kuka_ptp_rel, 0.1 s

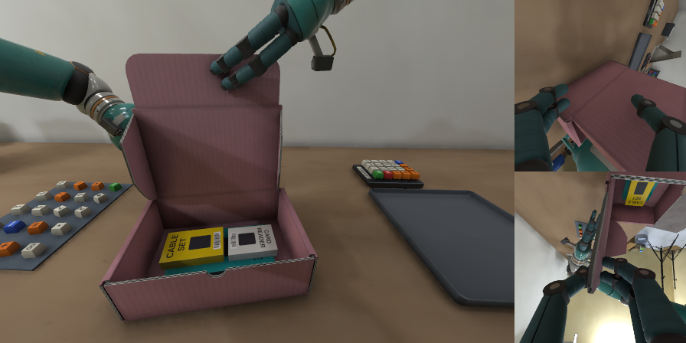R joints 87 49 -71 87 -49 48 27, 499 43 271, -2 82 -58, -97 -15 -18, 1, tips 0 -10 146, 12 10 147, -12 6 146. L joints 77 46 -83 48 -29 81 -92, 525 150 112, -26 -77 -58, 6 -62 79, 90, tips 0 54 145, 12 -53 147, -12 -53 147. Torso joints 489. Base. Head 0 28. Camera 199 0 275, 88 0 -47, 0 -100 0

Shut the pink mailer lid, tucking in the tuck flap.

R: GRIP(0.0)
R: SET_thumb({thumb_x 0.0, thumb_y 2.9, thumb_z -1.7})
R: SET_index({index_x 0.0, index_y -2.4, index_z -1.1})
R: SET_middle({middle_x 0.0, middle_y -2.2, middle_z -1.0})
L: PTP_REL {A1 0.10, A2 -1.96, A3 0.14, A4 0.44, A5 -0.67, A6 -1.84, A7 0.71}
L: GRIP(91.1)
